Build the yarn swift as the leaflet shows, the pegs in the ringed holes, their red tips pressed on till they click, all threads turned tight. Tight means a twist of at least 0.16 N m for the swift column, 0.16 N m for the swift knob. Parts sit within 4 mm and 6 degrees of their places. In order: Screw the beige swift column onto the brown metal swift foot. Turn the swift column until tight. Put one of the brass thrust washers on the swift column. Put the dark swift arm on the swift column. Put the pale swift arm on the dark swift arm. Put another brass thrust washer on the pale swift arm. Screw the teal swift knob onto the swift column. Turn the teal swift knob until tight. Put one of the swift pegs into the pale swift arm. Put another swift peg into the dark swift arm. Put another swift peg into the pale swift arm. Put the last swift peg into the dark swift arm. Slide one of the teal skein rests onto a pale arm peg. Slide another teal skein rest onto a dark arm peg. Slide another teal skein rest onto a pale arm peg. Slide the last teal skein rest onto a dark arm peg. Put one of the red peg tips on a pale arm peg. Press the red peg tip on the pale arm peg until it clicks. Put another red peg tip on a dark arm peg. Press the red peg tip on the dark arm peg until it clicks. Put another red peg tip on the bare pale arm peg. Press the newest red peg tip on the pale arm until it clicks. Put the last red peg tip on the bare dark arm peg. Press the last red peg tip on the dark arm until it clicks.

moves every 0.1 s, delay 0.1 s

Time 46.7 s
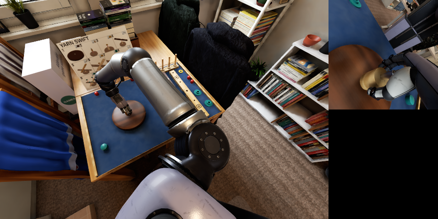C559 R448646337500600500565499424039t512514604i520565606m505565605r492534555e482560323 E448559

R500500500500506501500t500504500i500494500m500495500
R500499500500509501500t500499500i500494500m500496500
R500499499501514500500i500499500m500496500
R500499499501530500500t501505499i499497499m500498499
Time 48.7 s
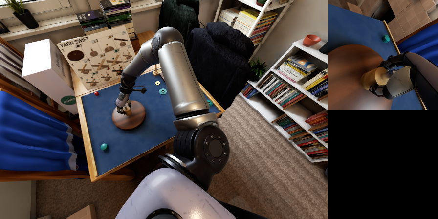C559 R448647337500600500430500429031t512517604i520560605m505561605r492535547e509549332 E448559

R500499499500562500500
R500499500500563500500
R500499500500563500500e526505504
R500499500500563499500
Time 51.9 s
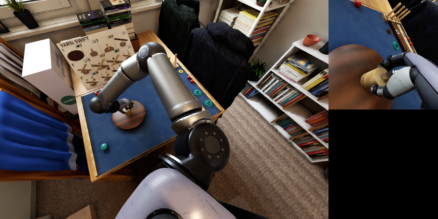C559 R448647337500600500565500576030t509518604i522559606m506561605r492536546e493559330 E448559

R500499499
hold
Rt512526492
Rt509520495i497490497m499490497
R500498499t503507499i499496499m500497499
Rt500499500i500501500m500501500
R500497499t500498500i500502500m500502500
R500495499t500497500i500504500m500503500
R500486499t500496500i500504500m500504500
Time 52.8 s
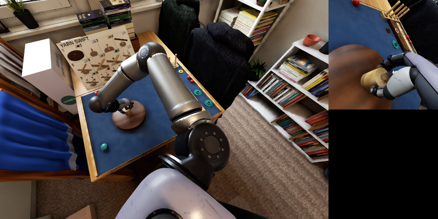C559 R448646337500600500566500575035t509515604i522561606m506563605r492536546e493559330 E448559

R500475499t502491500i499510500m500509500r500499504
R500464499t503493500i499508500m500506500r500498506
R500460499t503496500r500498507
R500471498i499501500
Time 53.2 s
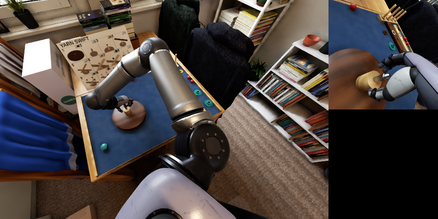C559 R448637337500600500566500575050t511508604i521570606m506570605r492534551e496553330 E448559

Rr500500503
R500496499r500500502
hold
R500499499
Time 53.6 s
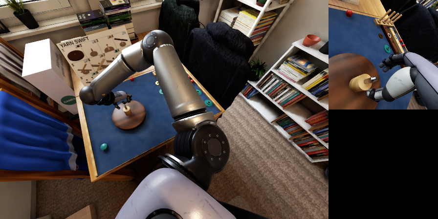C559 R448632337500600500566500575051t512507604i520570606m506570605r492534555e497551329 E448559

hold
Rt500499500i499503500m499496499
Rt500493501i497509501m499484491
Rt500486500i495515499m499469473
Rt501484499i495515498m500471466
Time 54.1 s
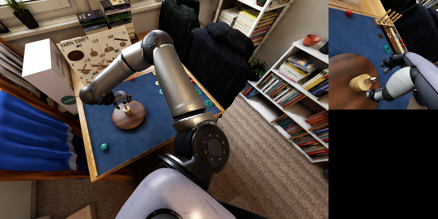C559 R448632337500600500566500575054t512498605i517582606m504546589r492534555e497551329 E448559

Ri495510497m501483468
Rm501495481
Rt500498499
Rm500500497
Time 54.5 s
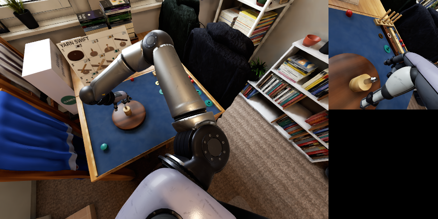C559 R448632337500600500566500575059t513490603i513586605m505537564r492534555e497551329 E448559

Ri500503499
hold
hold
hold
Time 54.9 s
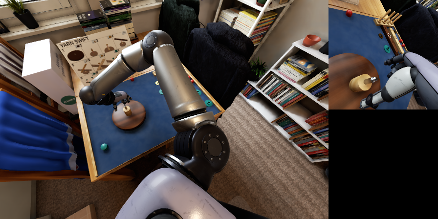C559 R448632337500600500566500575060t513490603i513588604m505537563r492534555e497551329 E448559

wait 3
R506490508501496501500t500507500i500493501
R513483519501491502500t500513497i500488495
R524489536503483504500t500516491i500488493
R532503549504476506500t500514488i500491489e562504514
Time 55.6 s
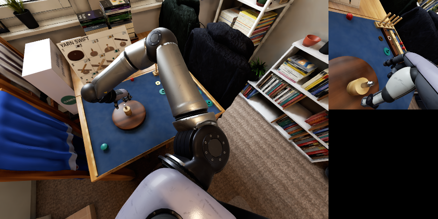C559 R452628344497600501558501581042t513502601i513575603m505537563r492534555e506549332 E448559

R538517558504472507500t500509491i500493490e570515513
R540524560504471508500t499504499i500496499m500500499e575523508
R540527561503470508500t500499499i500499497e573530502
R540528561503470508500t500501500i500499500
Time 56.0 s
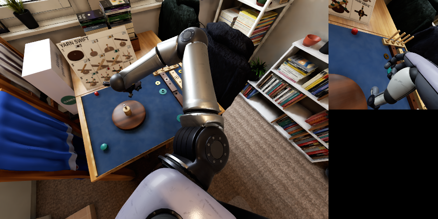C559 R464634363488599503531501595031t513510593i513570595m505537562r492534555e531556335 E448559

R540528562502470509500t500507498i501492497m500500498r500500498
R539528560501471509500t500500498i500499497m500500501r500500501
R533524551501476507500t500502499i500498499m500499500r500501500
R526518540501482506500t500498499i500503499m500500501r500500501
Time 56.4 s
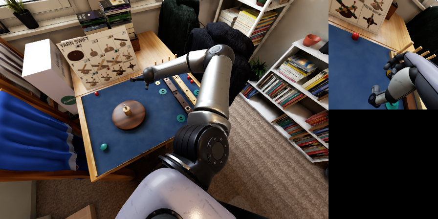C559 R477645384478597497494502600026t513513592i513566592m505537562r492534555e548566332 E448559

R520515531500486505500t500499499
R518513528500487504500i500501499e489500504
R515513526500488504500e487506505
R512514523501490503500
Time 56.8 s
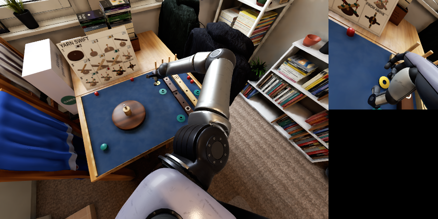C559 R485651396473596491475502597028t513511591i513568592m505537562r492534555e545567333 E448559

R510516520501492503500
R509513514501494502500
R506507507
R502501502
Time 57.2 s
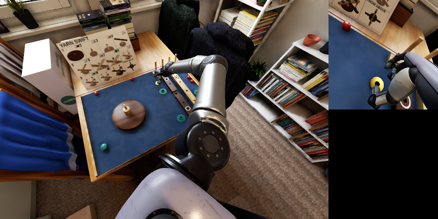C559 R489657403471595489466500594029t513511590i513568591m505537562r492534555e544574333 E448559

hold
hold
hold
hold
Re504506498
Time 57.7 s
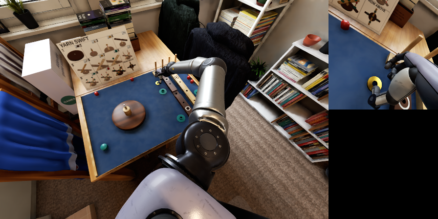C559 R489657403471595489465500594029t513511590i513568591m505537562r492534555e544575334 E448559

Re506510497
hold
Re505508497
Re506509496
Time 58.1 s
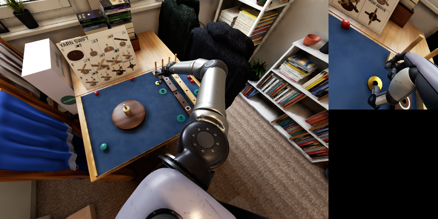C559 R489657403471595489465500594029t513511590i513568591m505537562r492534555e546578333 E448559

Re506512497
hold
Re504509497
hold
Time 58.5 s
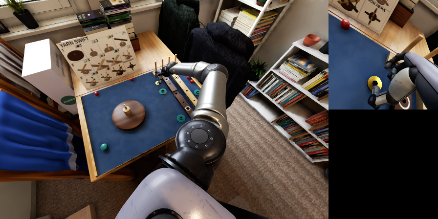C559 R489656403471595489465500594029t513511590i513568591m505537562r492534555e548581332 E448559

Re503510498
Re504509496
Re504511496
Re503510497
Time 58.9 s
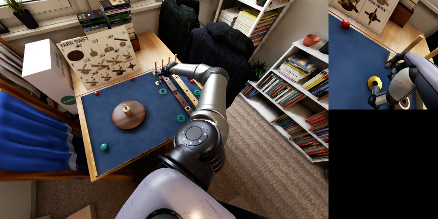C559 R489657403471595489465500594029t513511590i513568591m505537562r492534555e549584330 E448559

Re503512496
hold
Re502512496
R500502499500497500500
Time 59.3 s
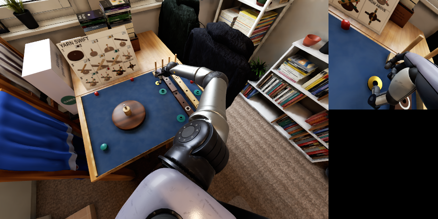C559 R489657403471595489465500594029t513511590i513568591m505537562r492534555e550588329 E448559

R500507499500494500500
R498511499500492500500e493525495
R499510498500494500500e495525494
hold
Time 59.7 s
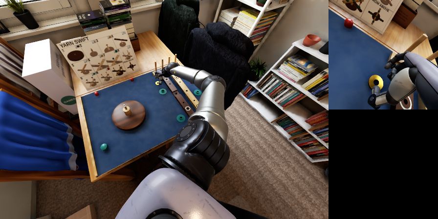C559 R488659403472595487458500591029t513511590i513568591m505537562r492534555e549595328 E448559

hold
R500499499
hold
hold
hold
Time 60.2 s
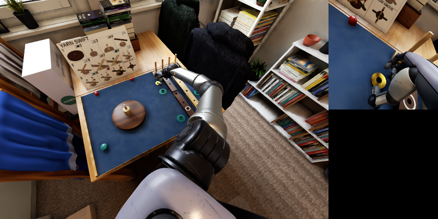C559 R489661402472595486457500590029t513511590i513568591m505537562r492534555e549596327 E448559

hold
R499499500
hold
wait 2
R499499499500504500500
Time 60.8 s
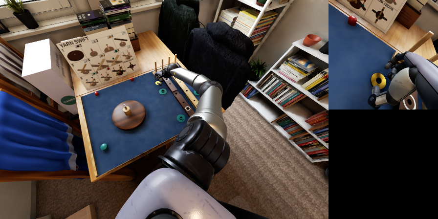C559 R489661403472595486457500590029t513511590i513568591m505537562r492534555e548596327 E448559

R499500499500508500500e503492501
R499500499501511500500
R500500499501511500500e503488503
R500501499500512500500
